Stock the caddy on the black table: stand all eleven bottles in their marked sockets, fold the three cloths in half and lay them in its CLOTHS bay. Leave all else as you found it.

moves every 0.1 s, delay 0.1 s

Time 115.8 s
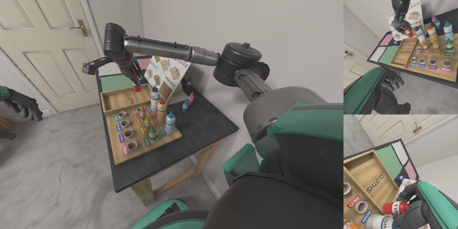C546 R462570362530592524445496583024t515529624i521568625m505567625r487563622l472565610e547532330 L414561291500600500482500402042t515482625i522425626m504425625r488425622l472422609e385548194 E465540

R500541500e500514500
R500537500
R500528500
R501521499
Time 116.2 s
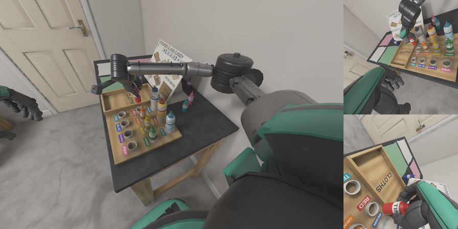C546 R461587362529592524445495583024t515529624i521568625m505567625r487563622l472565610e546538330 L414561290500600500482500402042t515482625i522425626m504425625r488425622l472422609e385548194 E465540

R501515499
R500513500
R500507500
hold
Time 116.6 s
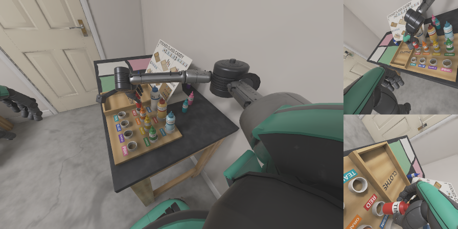C546 R461595362529593524445495583024t515529624i521568625m505567625r487563622l472565610e546541329 L414561290500600500482500402042t515482625i522425626m504425625r488425622l472422609e385548194 E465540

hold
R500503500
R500507500499500501500
R500508500
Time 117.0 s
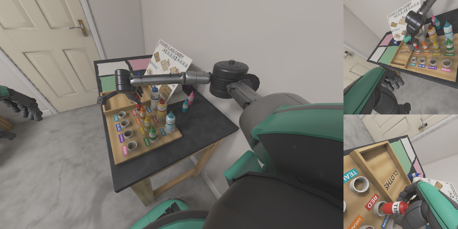C546 R461597362529593524445495583024t515529624i521568625m505567625r487563622l472565610e546542329 L414561291500600500482500402042t515482625i522425626m504425625r488425622l472422609e385548195 E465540

R500506500t502511497i499492498m500496499
R500507500
R500508499
R500508499
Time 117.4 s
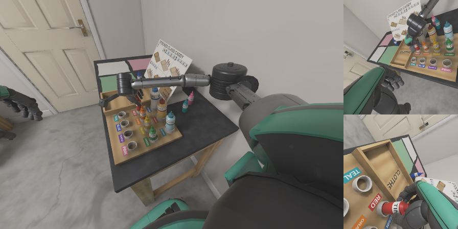C546 R461600362528593523445496583024t516529624i521568625m504567625r487563622l472565610e546544329 L414561290500600500482500402042t515482625i522425626m504425625r488425622l472422609e385548194 E465540

R500507500
R500506501
R501505500
hold
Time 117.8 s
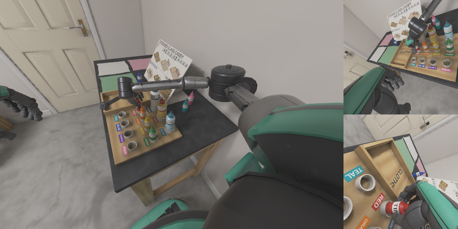C546 R461603362528593523445496583024t516529624i521568625m504567625r487563622l472565610e546545329 L414561290500600500482500402042t515482625i522425626m504425625r488425622l472422609e385547194 E465540

hold
R500500500
hold
hold
hold
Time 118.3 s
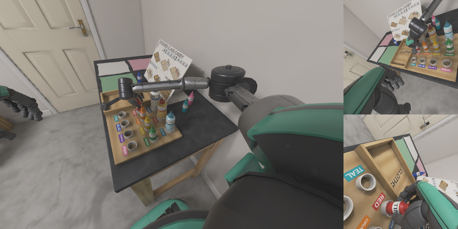C546 R461604362528593523445496583024t516529624i521568625m504567625r487563622l472565610e546545329 L414561290500600500482500402042t515482625i522425626m504425625r488425622l472422609e385548194 E465540

R500501499t500511497
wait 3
Rt500505499i500496499m500498499
Rt501500500i500499500m500499500
Rt500499500i500501500m500501500r500501500l500501500
Rt500499500i500502500m500502500r500502500l500502500
Rt500498500i500502500m500503500r500503500l500503500
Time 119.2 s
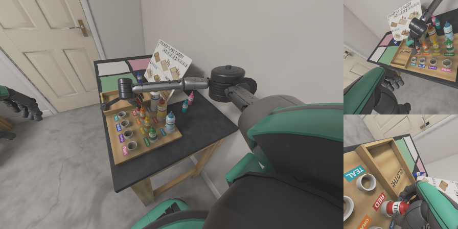C546 R461604362528593523445496583026t516528624i521569625m504568625r487563622l472565610e546545329 L414561290500600500482500402042t515482625i522425626m504425625r488425622l472422609e385548194 E465540

Rt500497500i500503500m500503500r500504500l500504500
Rt500494500i500505500m500504500r500509500l500509500
Rt500494500i500503500r500509500l500509500
hold
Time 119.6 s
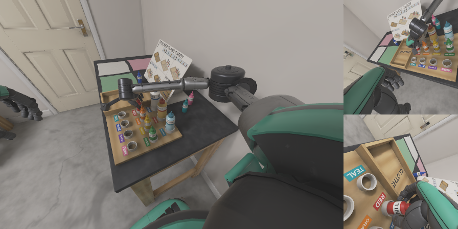C546 R461604362528593523445496583033t516524624i521573625m504572625r487569622l472571610e546546329 L414561290500600500482500402042t515482625i522425626m504425625r488425622l472422609e385547194 E465540

hold
hold
hold
hold
R500492500t500496500i500503500m500504500r500504500l500504500e500493501
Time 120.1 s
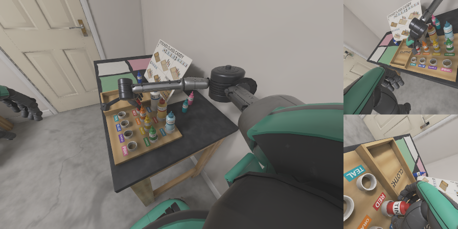C546 R461604362528593523445496583039t515520624i521574625m504574625r487575622l472577610e546546329 L414561290500600500482500402042t515482625i522425626m504425625r488425622l472422609e385548194 E465540

R500483500
R500474500i500503500
R500468499
R500459500
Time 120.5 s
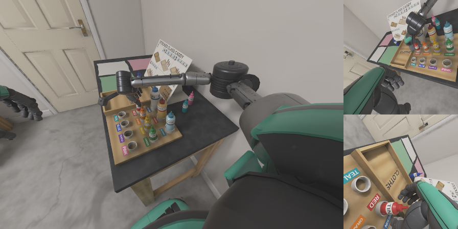C546 R461596362528593523445496583046t515517624i521577625m504578625r487579622l472580610e547542329 L414561290500600500482500402042t515482625i522425626m504425625r488425622l472422609e385547194 E465540

R500454500e501481501
R500452500e500479501
R501453499e500480500
R506458499
